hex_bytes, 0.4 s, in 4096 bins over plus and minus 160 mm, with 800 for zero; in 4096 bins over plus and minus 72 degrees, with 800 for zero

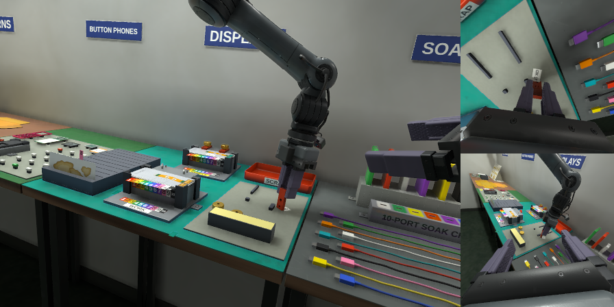R 241 66 390, -45 26 85, 76 -38 52, 94. L 170 259 681, -11 99 -6, 50 1 -87, 21. Base. Camera 316, 3 25 97, 99 -10 0

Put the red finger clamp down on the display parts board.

8008008008008008000008167E48257FD8277FFFFC800800800
